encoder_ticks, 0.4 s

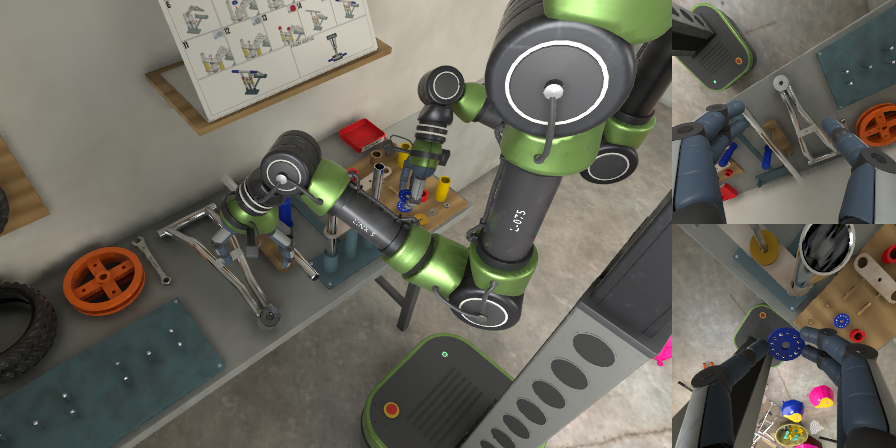R joints -33 -8 117 43 -105 92, 323 31 211, 8 10 -99, 67 -74 -2, 33, tips 0 -25 145, 12 25 146, -12 26 147. L joints 25 -12 131 -16 -82 -158, 378 391 264, 0 -1 -100, 64 76 -1, 84, tips 0 51 145, 12 -50 147, -12 -50 147. Torso joints 795. Base. Camera -62 656 960, 44 -46 -77, -69 -72 4
1668,1963,3382,2539,856,3098,33,0,-25,145,12,25,146,-12,26,147,2332,1915,3537,1870,1110,249,84,0,51,145,12,-50,147,-12,-50,147,795,0,0,2048

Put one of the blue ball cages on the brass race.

1574,2135,3292,2564,810,3207,19,0,-17,143,12,19,145,-12,19,145,2332,1915,3537,1870,1110,249,85,0,52,145,12,-51,147,-12,-50,147,795,0,0,2048
